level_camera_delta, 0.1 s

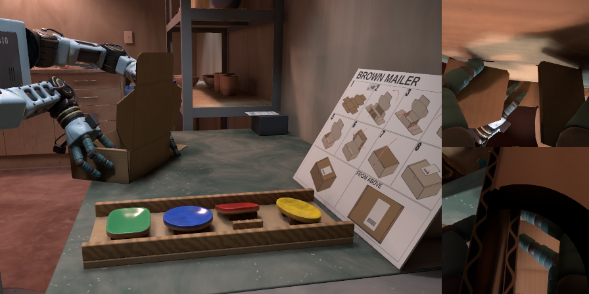R -271 271 900, 60 76 -25, 28 9 95, 17, tips 18 -19 128, 19 14 127, -19 9 127, -19 -11 129. L -222 281 1124, -26 63 -73, 96 8 -28, 112, tips 19 95 113, 19 -42 130, -19 -97 110, -19 92 115. Base. Camera 306, 0 24 97, 100 0 0

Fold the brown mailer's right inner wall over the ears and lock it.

R500511501500499500501t500499500i500500500m500494498r500516493 L499506500503501498500t500500500i500499500m500505504r500491507 B500500500
